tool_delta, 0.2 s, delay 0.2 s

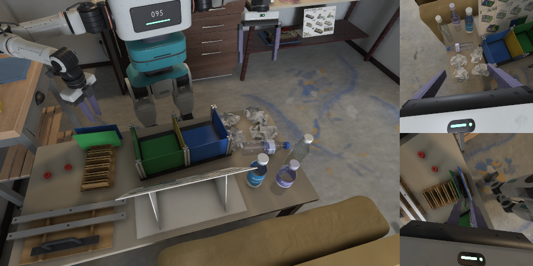R -420 661 606, 0 100 0, 35 0 94, 27. L 234 507 780, 6 90 -43, -99 0 -13, 128. Base. Camera 1616, 1 79 62, 100 -1 0

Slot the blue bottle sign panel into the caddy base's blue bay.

R519499500500500465500 L500500500 B500500500
